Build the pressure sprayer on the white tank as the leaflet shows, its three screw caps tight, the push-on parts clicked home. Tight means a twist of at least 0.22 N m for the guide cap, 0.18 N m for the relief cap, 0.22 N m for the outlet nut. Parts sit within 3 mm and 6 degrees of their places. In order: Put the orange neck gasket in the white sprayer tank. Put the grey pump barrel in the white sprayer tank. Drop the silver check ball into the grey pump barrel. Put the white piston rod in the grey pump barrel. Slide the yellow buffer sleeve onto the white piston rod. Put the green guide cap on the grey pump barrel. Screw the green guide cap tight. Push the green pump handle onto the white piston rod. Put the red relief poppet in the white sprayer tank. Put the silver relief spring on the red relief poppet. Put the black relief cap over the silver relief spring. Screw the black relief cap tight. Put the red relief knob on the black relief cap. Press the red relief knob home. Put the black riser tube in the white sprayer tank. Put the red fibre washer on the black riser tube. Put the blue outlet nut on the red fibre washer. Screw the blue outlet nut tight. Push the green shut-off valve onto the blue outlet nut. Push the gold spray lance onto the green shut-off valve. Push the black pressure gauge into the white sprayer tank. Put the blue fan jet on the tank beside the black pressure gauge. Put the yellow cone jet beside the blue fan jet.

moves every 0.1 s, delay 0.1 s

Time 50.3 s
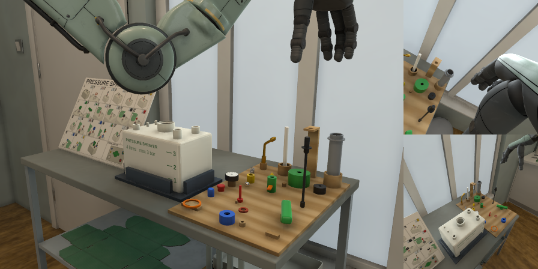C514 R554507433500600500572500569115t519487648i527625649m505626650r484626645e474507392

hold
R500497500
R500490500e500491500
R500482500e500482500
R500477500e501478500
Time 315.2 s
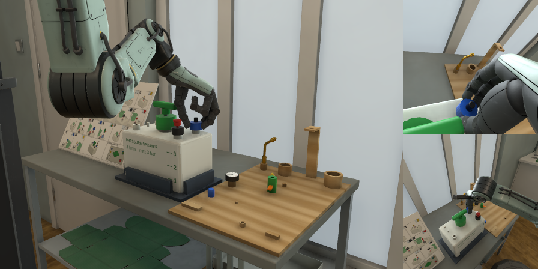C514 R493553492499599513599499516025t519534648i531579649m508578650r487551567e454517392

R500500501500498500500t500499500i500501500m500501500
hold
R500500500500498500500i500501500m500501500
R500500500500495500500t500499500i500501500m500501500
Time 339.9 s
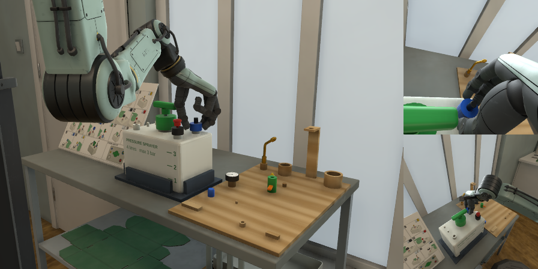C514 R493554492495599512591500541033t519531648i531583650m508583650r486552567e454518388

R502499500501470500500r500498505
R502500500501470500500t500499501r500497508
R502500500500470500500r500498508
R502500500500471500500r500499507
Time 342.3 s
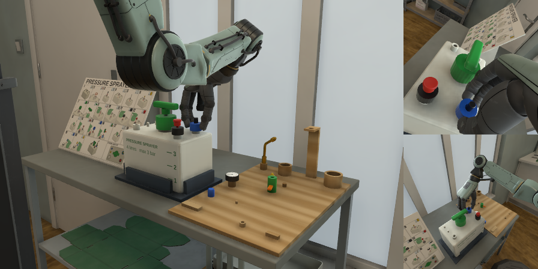C514 R494554493490599491430500571028t519533649i531581651m508579651r486548579e477509410

R500500499500503500500t502512497i499491498m500494497r500500496
R500500499500510500500t502515496i499490498m500492497
R500500499500519500500t502511498i499493499m500494498r500500496
R500499498500529500500i499493498r500500497
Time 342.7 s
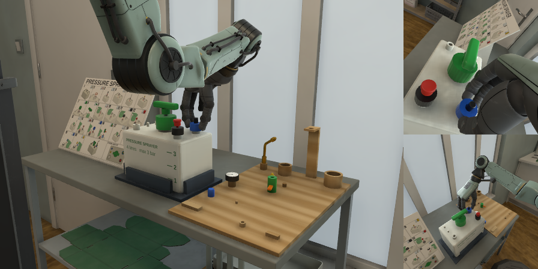C514 R494554493489599492439500579026t519534648i531579650m508578650r486548576e475510408

R500500497500537500500t502510498m500496498r500501497
R499500498500538500500t502511497m499494498r500501497
R499500498500536499500t502513497i498492498r500501497
R499500498501535499500t503514496i498491498m500493497r500501497
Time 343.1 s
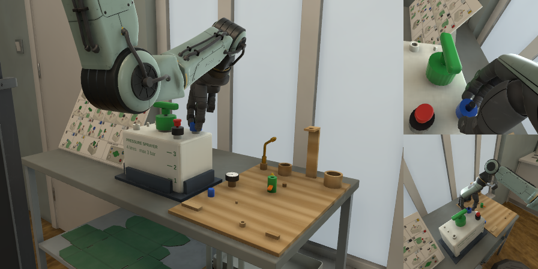C514 R494554492486599498488500599026t519534648i531579650m508578650r486549572e466516395

R499500498501533499500r500501497
R498500499500531500500
R498500499500530500500r500501498
R498499499500530499500
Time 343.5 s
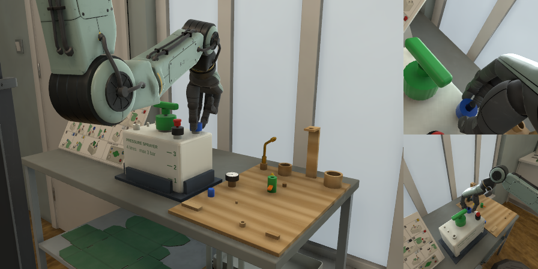C514 R494554492487599506542500591025t519534648i531579650m508578649r486551568e457519384

R498499499500529499500
R498499500500529499500
R498500500500530500500
R498500500500530500500
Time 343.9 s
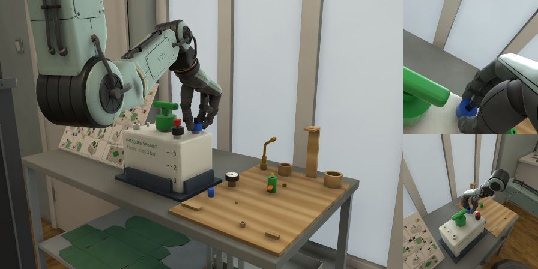C514 R494554492491599510573500568025t519534648i531579650m508578649r486551567e455519382

R498499501500528499500
R498499501500518499500
R499499501499507500500
hold
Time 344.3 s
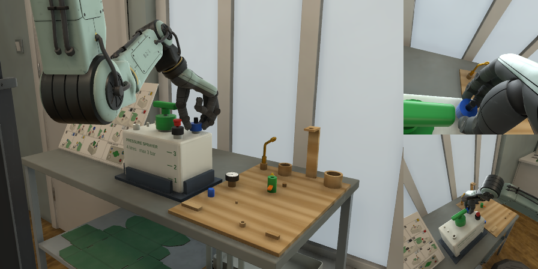C514 R493554492495599513592499540025t519534648i531579650m508578649r486551567e454518386

R499499500500500500500
Rt502509498i499493498m500496499
hold
Rt502508498i499495498m500497499
Rt501503499i500498499m500498499
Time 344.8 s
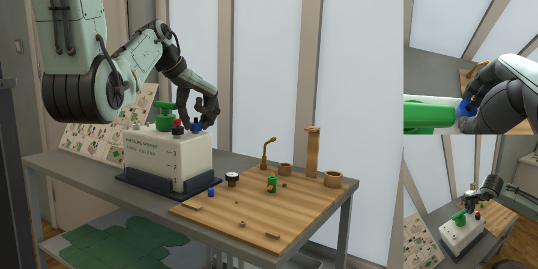C514 R493554492495599513592499540026t519534648i531579650m508578650r486551567e454518386

R500500500500499500500t500499500i500500501m500500499
R500500500500498500500i500500501
R499500500500498500500t500499500i499500500m500501500
R499500500500498500500i499501499
R500500500500496500500t500497500i500503499m500502500
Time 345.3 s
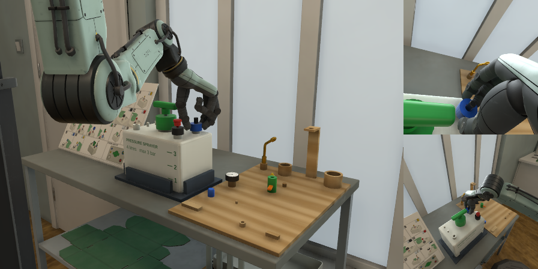C514 R493554492495599513591499542029t519532648i531581651m508580649r486551567e454518386

R500500500500489500500m500503500
R500500500500481500500
R501500499500475500500
R502499500500472500500r500499504
